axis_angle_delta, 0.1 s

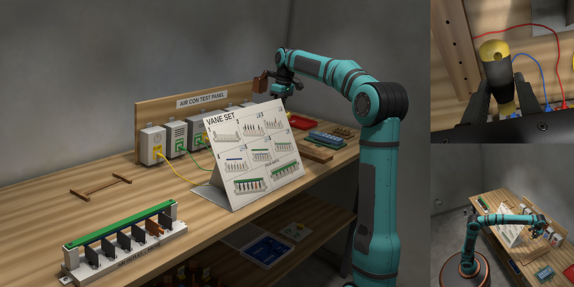R 691 -267 173, 2 6 -100, -15 99 6, 33. Base. Camera -306 1039 649, 67 -65 -36, -67 -74 6

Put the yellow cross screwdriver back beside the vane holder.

position: -1.0 -1.3 -5.3; rotation: 0.35 0.48 -0.81 3.7; gripper: 2.3
base: 0.0 0.0 0.0
